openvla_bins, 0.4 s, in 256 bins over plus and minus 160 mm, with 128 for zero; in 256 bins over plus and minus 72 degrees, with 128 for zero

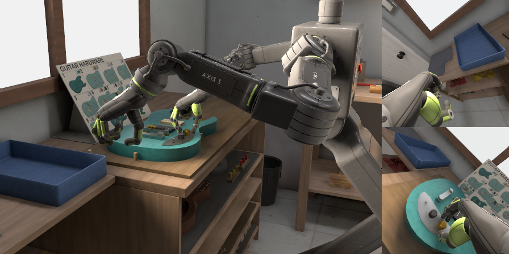R -15 8 1406, -4 95 29, -100 -6 5, 28, tips 15 25 124, 24 69 125, 7 68 125, -10 41 58, -22 39 53. L -154 44 914, -1 96 29, 100 2 -1, 11, tips 17 -28 106, 17 -65 108, 7 -44 74, -10 -40 66, -21 -39 59. Base. Camera 496, 1 -96 -29

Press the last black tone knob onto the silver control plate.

129 114 124 128 128 128 75 128 129 128 128 127 128 128 128 128 128 128 132 128 128 130 128 128 128 128 128 128 30 128 128 128 128 128 128 128 128 128 128 128 128 128 128 128 128 128 128
